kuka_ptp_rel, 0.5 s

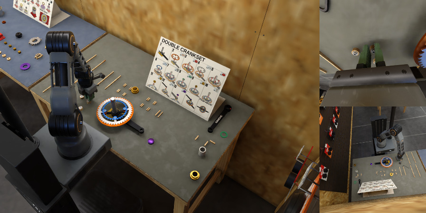R joints -36 34 125 0 21 38, 353 211 38, 0 0 -100, -4 -100 0, 14. Torso joints 584. Base. Camera -302 -723 1273, 51 36 -78, 58 -82 0

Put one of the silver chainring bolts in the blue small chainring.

PTP_REL {A1 -0.03, A2 1.93, A3 -0.49, A4 -0.01, A5 -1.45, A6 0.04}
